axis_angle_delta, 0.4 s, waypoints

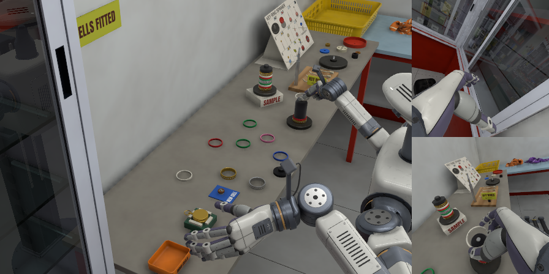R 551 -659 140, 74 -5 -67, -6 -100 2, 37, tips 17 11 125, 15 82 126, 6 44 69, -10 41 61, -22 40 55. L 379 484 432, 95 -1 -32, -1 -100 0, 96, tips 15 12 123, 21 -106 124, 4 -106 125, -13 -107 122, -28 -104 102. Base. Camera 7 1139 1127, 41 -73 -54, -87 -49 -1

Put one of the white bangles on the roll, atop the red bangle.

right position: 0.0 0.1 -2.9; gripper: 2.2; thumb: 0.0 0.4 0.0; index: 0.0 -0.3 0.0; middle: 0.0 0.0 -0.1; ring: 0.0 0.0 0.0; little: 0.0 0.0 0.0
left position: 0.0 0.0 0.0
base: 0.0 0.0 0.0
